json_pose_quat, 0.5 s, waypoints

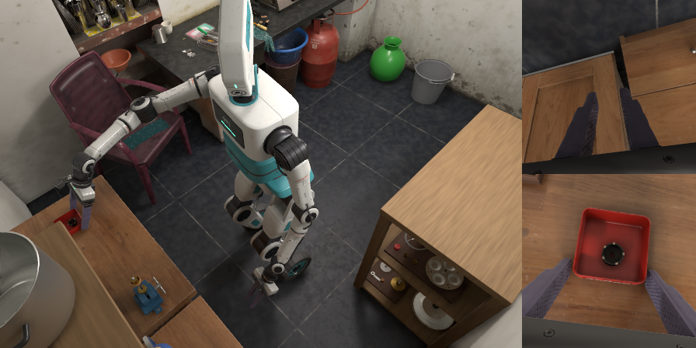R 755 -189 870, 48 6 -88, 13 -99 0, 100. L 327 315 392, 62 0 -79, 0 100 0, 30. Base. Camera 523 853 2040, -31 -54 -79, -83 56 -5
{"right": {"position": [0.755, -0.189, 0.870], "rotation": [0.016, -0.966, -0.064, -0.249], "gripper": 0.100}, "left": {"position": [0.327, 0.315, 0.392], "rotation": [0.326, 0.002, 0.945, 0.000], "gripper": 0.030}, "base": [0.000, 0.000, 0.000]}

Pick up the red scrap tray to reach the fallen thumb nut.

{"right": {"rotation": [0.015, -0.966, -0.064, -0.249], "gripper": 0.094}}
